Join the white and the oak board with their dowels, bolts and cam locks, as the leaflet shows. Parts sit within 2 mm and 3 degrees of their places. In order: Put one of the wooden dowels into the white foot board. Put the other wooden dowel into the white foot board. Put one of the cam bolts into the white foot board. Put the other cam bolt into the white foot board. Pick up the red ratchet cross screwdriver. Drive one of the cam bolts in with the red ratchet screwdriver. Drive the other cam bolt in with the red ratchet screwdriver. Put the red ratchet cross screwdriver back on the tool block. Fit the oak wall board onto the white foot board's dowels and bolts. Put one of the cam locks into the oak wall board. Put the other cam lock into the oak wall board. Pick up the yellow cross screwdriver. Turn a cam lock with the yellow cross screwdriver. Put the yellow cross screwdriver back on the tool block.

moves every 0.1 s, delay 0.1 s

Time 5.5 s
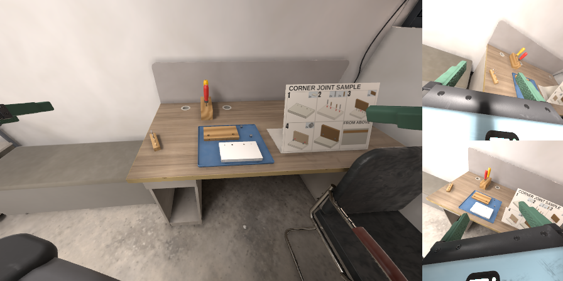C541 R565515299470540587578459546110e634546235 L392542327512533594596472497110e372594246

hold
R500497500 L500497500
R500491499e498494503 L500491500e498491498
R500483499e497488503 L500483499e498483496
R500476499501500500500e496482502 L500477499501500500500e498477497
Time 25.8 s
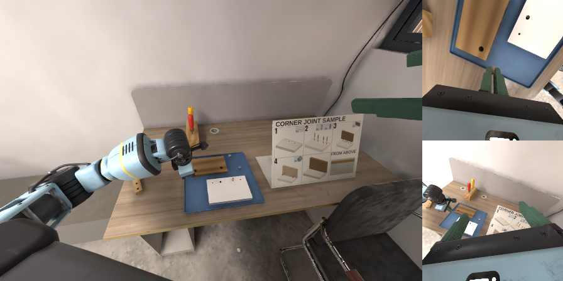C541 R566516307470540587578458546110e633551243 L482624340505598520528518406006e405583299

L557497498489509504500
L553498498489509504500
L546499498491508503500
L529505499495505501500
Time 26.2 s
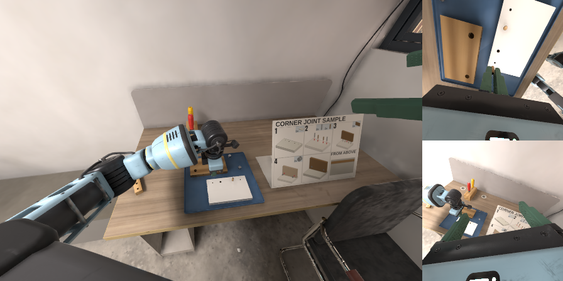C541 R566516307470540587578459546110e633551243 L506623339501600504514503401006e432580308

L514512499498502500500
L504510499
L500503500
hold
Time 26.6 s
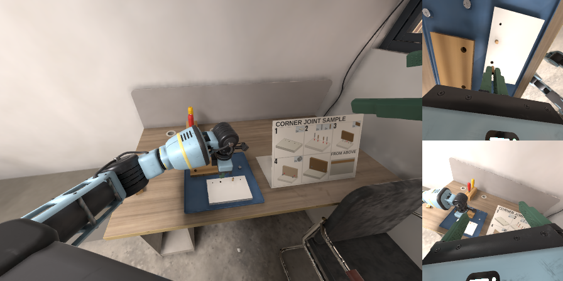C541 R566516307470540587578459546110e633551243 L512626339500600500511500401006e442580308

hold
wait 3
L499510501
L499518501
L499517501
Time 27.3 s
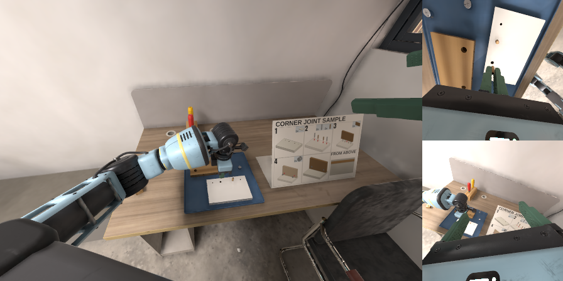C541 R566516307470540587578459546110e633551243 L512628339500600500511500401006e441581308

L500511501
L500509500
L500509500
L500509500
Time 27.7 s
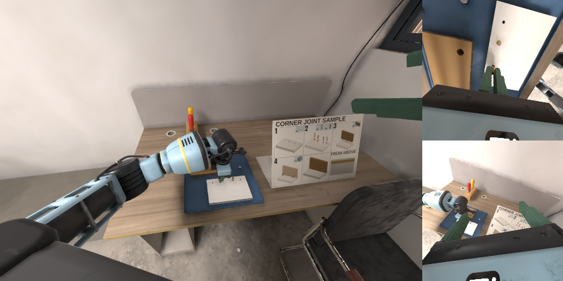C541 R566516307470540587578459546110e633551243 L511634340500600500511500401006e441583307

L500508500
L500507500
L500506500
hold
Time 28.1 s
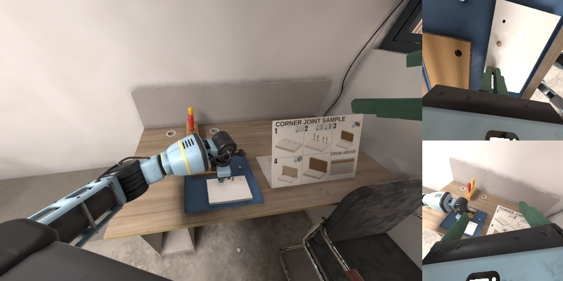C541 R566516307470540587578458546110e633551243 L512636340500600500511500401006e442583307

hold
L500500501
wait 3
L500500500500500500510
L500500500500500500509
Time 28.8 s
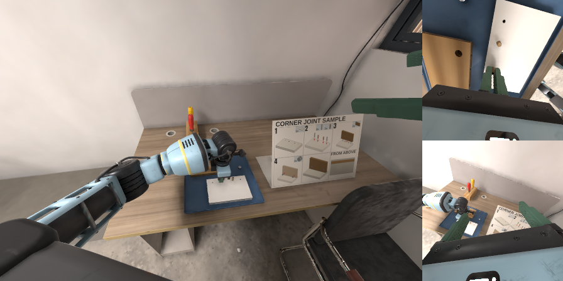C541 R566516307470540587578459546110e633551243 L511636340500600500511500401006e442583306

hold
hold
hold
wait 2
L500494500
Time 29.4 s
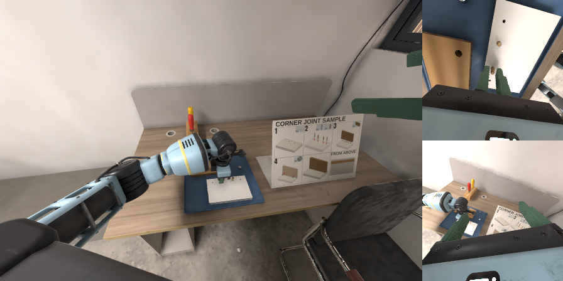C541 R566516307470540587578459546110e633551243 L511636340500600500511500401015e442583306

L500487499
L500487499
hold
hold
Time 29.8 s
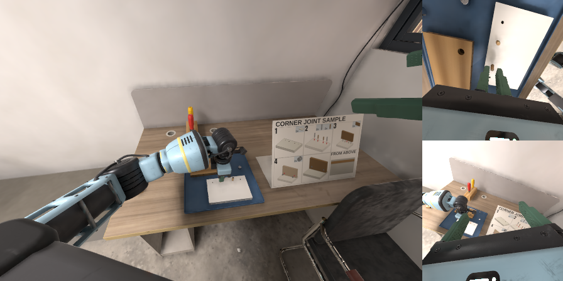C541 R566516307470540587578459546110e633551243 L511632340500600500511500401015e441582307

hold
hold
L500500500500500500485
hold
hold
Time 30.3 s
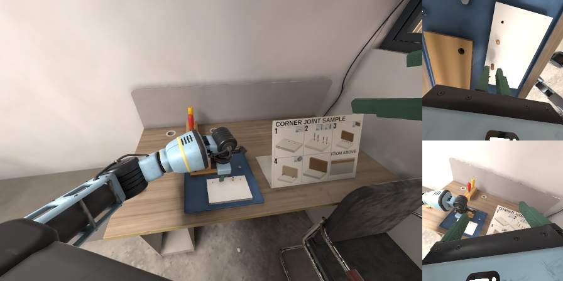C541 R566516307470540587578459546110e633551243 L511631339500600500511500401008e441582307

hold
L500502500
L500506500
L500511500
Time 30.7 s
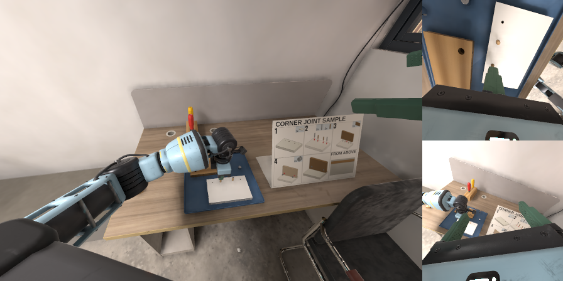C541 R566516307470540587578459546110e633551243 L511632340500600500511500401000e441582307

L500512500
L500514500
L500513500
hold
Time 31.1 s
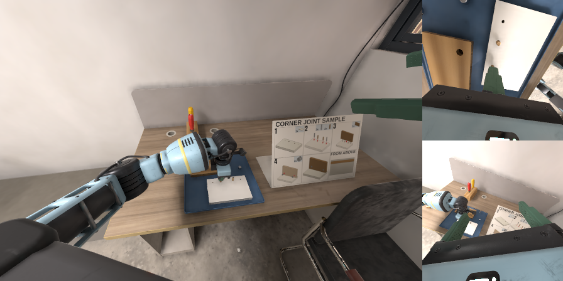C541 R566516307470540587578458546110e633551244 L512634340500600501511501401000e442583307

hold
L500498500
L499485500
L495473501501499500500
L486471501503498499530
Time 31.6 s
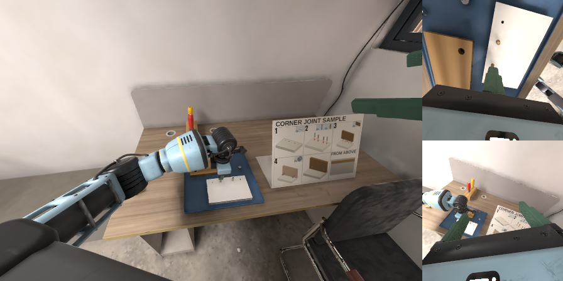C541 R566516307470540587578459546110e633551243 L511630339500600500511500401000e441581307

L469481503506495498500
L452492505509492497500
L443499506511491496500
L440500506511491496500e437505481
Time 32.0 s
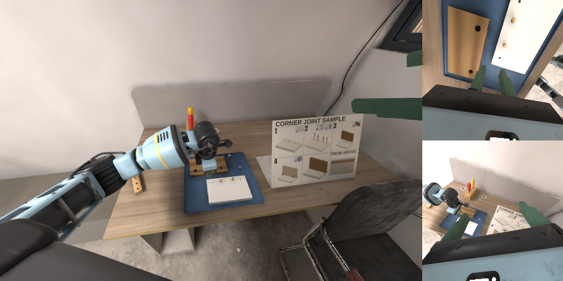C541 R566516307470540587578459546110e633551243 L495623341503599512520511403030e426580307

L438500505509491496500e439502477
L438500504506491497500
L438500503503491497500
L438500503500491498500
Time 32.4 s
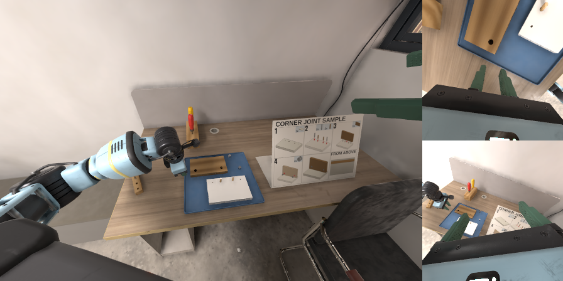C541 R566516307470540587578459546110e633551243 L468623343506597525534521408030e399580298

L437501502495490499500
L437501501492490500500
L438501500490491501500
L437501500488491501500
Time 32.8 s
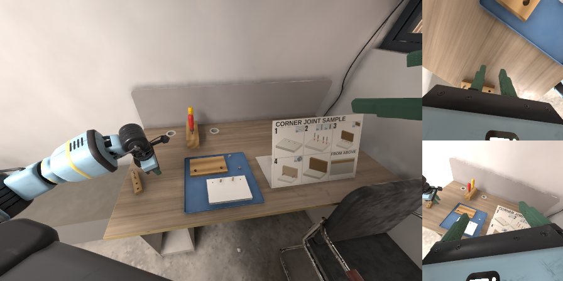C541 R566516307470540587578459546110e633551243 L440623344504598518548514413030e380574286

L442500500488491501500
L449501499490492502500
L467508499493495502500
L483513500496497501500
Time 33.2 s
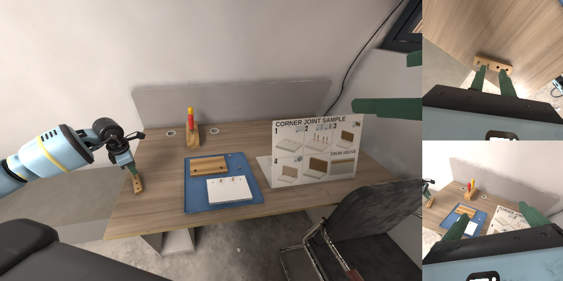C541 R566516307470540587578459546110e633551243 L416624344501600502558501419030e372567280

L495510500
hold
hold
hold
hold
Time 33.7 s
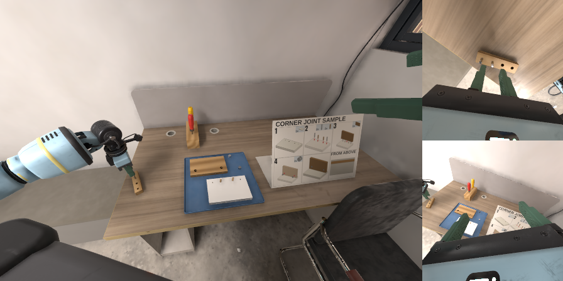C541 R566516307470540587578459546110e633551243 L414627343501600500559500419030e371568279

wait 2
L500508501500500501489
L500516501
L500518500
L500516500
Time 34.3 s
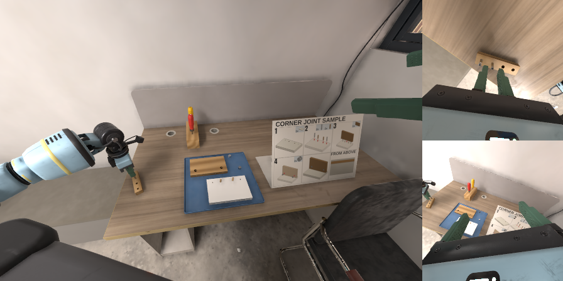C541 R566516307470540587578459546110e633551243 L414630344500600500559500419019e372569279

L500514500501500500500
L500513500
L500508500
hold
